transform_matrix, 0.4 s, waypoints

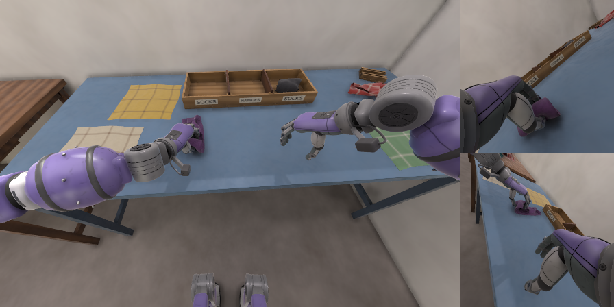R 451 -191 102, 0 0 -100, 70 72 0, 62, tips 15 8 125, 21 86 125, 4 86 126, -13 86 122. L 530 131 27, 39 -10 -91, -89 22 -41, 29, tips 16 -29 122, 21 -72 124, 4 -75 124, -13 -75 122. Base. Head 0 54. Camera 179 0 451, 59 0 -81, 0 -100 0
right matrix: -0.719 0.695 -0.002 0.451 0.695 0.719 -0.002 -0.191 0.000 -0.003 -1.000 0.102; gripper: 0.062; thumb: 0.015 0.008 0.125; index: 0.021 0.086 0.125; middle: 0.004 0.086 0.126; ring: -0.013 0.086 0.122
left matrix: -0.243 -0.887 0.394 0.530 -0.970 0.222 -0.097 0.131 -0.001 -0.406 -0.914 0.027; gripper: 0.029; thumb: 0.016 -0.029 0.122; index: 0.021 -0.072 0.124; middle: 0.004 -0.075 0.124; ring: -0.013 -0.075 0.122
base: 0.000 0.000 0.000
head: -0.001 0.943

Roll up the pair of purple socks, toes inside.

right gripper: 0.063
left matrix: -0.243 -0.893 0.379 0.532 -0.970 0.222 -0.097 0.130 0.003 -0.392 -0.920 0.026; gripper: 0.012; thumb: 0.016 -0.039 0.121; index: 0.021 -0.063 0.123; middle: 0.004 -0.066 0.124; ring: -0.013 -0.066 0.122
head: -0.002 0.942
